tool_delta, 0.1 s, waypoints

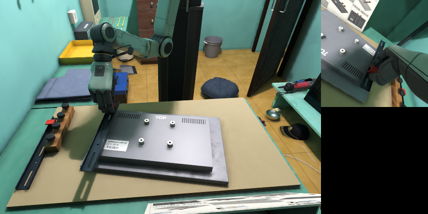R -196 480 612, 1 100 1, -8 1 -100, 15, tips 20 39 147, 30 74 150, 8 72 150, -13 52 68. Base. Camera 595, -1 62 78, 100 1 0

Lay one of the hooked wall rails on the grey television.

R549481496500501505485t504530488i498482494m499485492r500500500 B500500499
